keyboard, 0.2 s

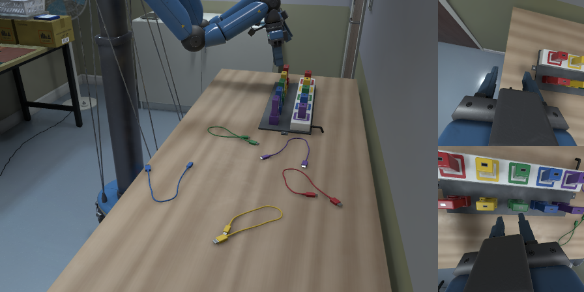R 236 463 1552, 18 97 -16, 2 -16 -99, 33. L 325 444 1887, 56 82 -14, -24 0 -97, 55. Base. Camera 1478, 0 48 88, 100 0 0

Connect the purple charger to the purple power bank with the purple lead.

B 0 -14 0.0
